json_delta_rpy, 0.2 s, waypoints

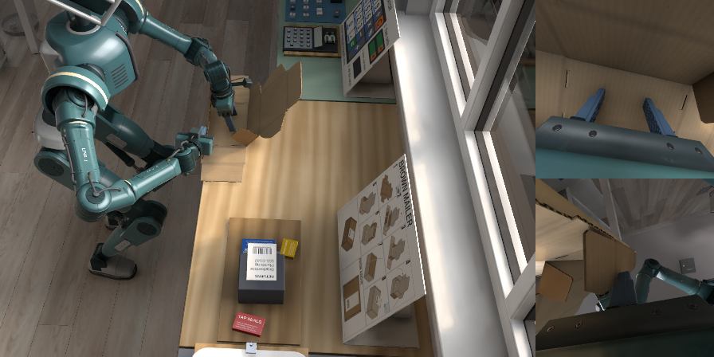R 374 -82 64, 8 94 -33, -100 8 0, 0. L 454 27 17, 23 2 -97, 7 -100 0, 67. Base. Camera 696 -1431 1417, -5 65 -75, 99 10 2

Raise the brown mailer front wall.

{"right": {"position": {"x": 21.2, "y": 1.7, "z": -4.7}, "rotation": {"roll": -5.0, "pitch": 0.4, "yaw": -1.1}}, "left": {"position": {"x": 0.3, "y": 1.5, "z": -12.8}, "rotation": {"roll": 0.4, "pitch": 0.2, "yaw": -0.2}}, "base": {"forward": 0.0, "left": -0.2, "turn_left": 0.0}}
